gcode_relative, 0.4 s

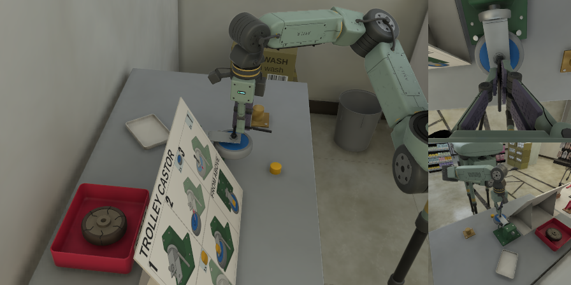R 642 -99 961, 0 1 -100, -6 -100 -1, 5. Base. Camera 582 824 1653, 10 -77 -63, -99 -16 3

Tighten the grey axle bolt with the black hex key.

G91 G1 X8.0 Y10.1 Z-1.0 A-0.4 B0.3 C-50.0 S0.0
